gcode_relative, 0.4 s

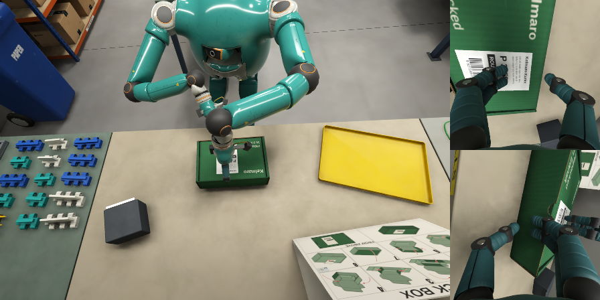R 492 45 49, 62 45 -64, 52 38 77, 17, tips 0 -18 146, 12 17 147, -12 16 146. L 639 101 97, 12 3 -99, 97 20 13, 61, tips 0 42 145, 12 -36 146, -12 -37 146. Base. Camera 909 201 785, -43 -15 -89, -17 98 -9

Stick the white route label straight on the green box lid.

T1 G91 G1 X-0.7 Y-0.1 Z0.3 A0.0 B0.0 C0.0 S17.7
T1 M100 (middle) 0.0 1.0 0.2
T2 G91 G1 X-33.6 Y-7.2 Z-0.9 A0.0 B0.0 C0.0 S74.8
T2 M100 (index) 0.0 -3.8 -0.3
T2 M100 (middle) 0.0 -2.1 -0.1
